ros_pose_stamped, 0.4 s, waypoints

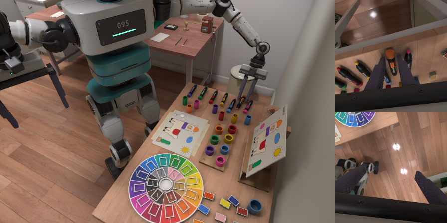R 336 -381 337, 0 0 -100, 0 -100 0, 128. L 445 481 20, 17 -47 -87, 94 33 1, 30. Base. Camera 912 -332 759, -59 41 -70, 59 81 -2
right_pose: {position: {x: 0.3360, y: -0.3808, z: 0.3369}, orientation: {x: 1.000, y: 0.000, z: 0.000, w: 0.000}}
right_gripper: {position: 0.1280}
left_pose: {position: {x: 0.4447, y: 0.4807, z: 0.0196}, orientation: {x: 0.559, y: 0.788, z: -0.146, w: 0.212}}
left_gripper: {position: 0.0303}
base: {forward: 0.0000, left: 0.0000, turn_left: 0.000}

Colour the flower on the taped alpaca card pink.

right_pose: {position: {x: 0.3363, y: -0.3813, z: 0.3369}, orientation: {x: 1.000, y: 0.000, z: 0.000, w: 0.000}}
left_pose: {position: {x: 0.4569, y: 0.4720, z: 0.0496}, orientation: {x: 0.745, y: 0.643, z: -0.068, w: 0.166}}
left_gripper: {position: 0.0383}
base: {forward: -0.0007, left: 0.0000, turn_left: 0.000}
